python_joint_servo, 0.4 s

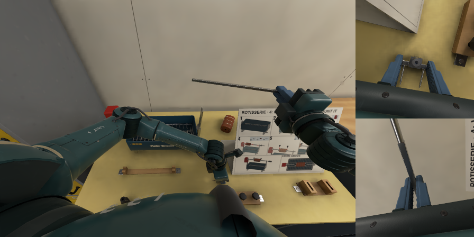R joints 77 62 -88 133 -14 -57 4, 527 -167 376, 97 24 0, 0 0 -100, 8. L joints 65 11 -102 90 -121 56 17, 388 -84 18, 10 -32 -94, -94 -33 1, 44. Torso joints 479. Base. Head 18 44. Camera 108 25 590, 68 22 -69, 31 -95 0
right.servo_j([1.340, 1.085, -1.544, 2.316, -0.237, -0.991, 0.067])
right.gripper.move(0.008)
left.servo_j([1.131, 0.187, -1.773, 1.579, -2.116, 0.982, 0.300])
left.gripper.move(0.044)
torso.move(0.479)
base.move(0.000, 0.000, 0.000)
head.move(0.313, 0.768)

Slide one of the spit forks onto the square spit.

right.servo_j([1.257, 1.072, -1.558, 2.291, -0.351, -0.994, 0.122])
right.gripper.move(0.000)
left.servo_j([1.156, 0.196, -1.756, 1.613, -2.095, 1.010, 0.304])
left.gripper.move(0.033)
head.move(0.312, 0.767)
